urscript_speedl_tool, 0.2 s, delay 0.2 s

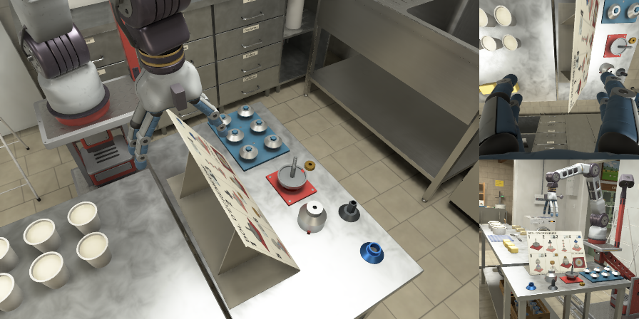R -106 412 413, 0 100 0, 87 0 49, 126, tips 18 -74 147, 18 74 147, -18 74 147, -18 -74 147. Base. Camera 1657, 0 75 66, 100 1 0

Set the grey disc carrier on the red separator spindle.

speedl(in_tool([0.000, 0.000, 0.000, 0.00, 0.00, 0.00]), a=5)
rq_move(0)
set_thumb([0.000, 0.000, 0.000])
set_index([0.000, 0.000, 0.000])
set_middle([0.000, 0.000, 0.000])
set_ring([0.000, 0.000, 0.000])
set_base([0.000, 0.232, -0.01])
